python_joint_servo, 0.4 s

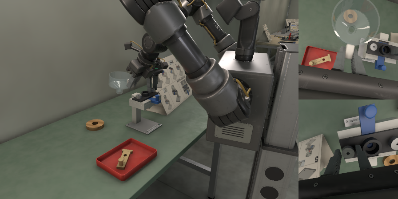R joints 142 6 -128 113 -42 36 -151, 444 -78 190, 0 0 -100, 23 97 0, 35. L joints 146 25 -108 136 -62 7 9, 448 131 277, 53 -13 -84, -24 -97 0, 15. Torso joints 614. Camera 40 915 570, 36 -85 -38, -92 -39 0
right.servo_j([2.470, 0.098, -2.234, 1.980, -0.726, 0.627, -2.635])
right.gripper.move(0.035)
left.servo_j([2.556, 0.432, -1.880, 2.376, -1.086, 0.125, 0.156])
left.gripper.move(0.015)
torso.move(0.614)

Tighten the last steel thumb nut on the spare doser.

right.servo_j([2.469, 0.097, -2.234, 1.978, -0.727, 0.628, -2.635])
right.gripper.move(0.016)
left.servo_j([2.556, 0.433, -1.880, 2.377, -1.086, 0.124, 0.157])
left.gripper.move(0.000)
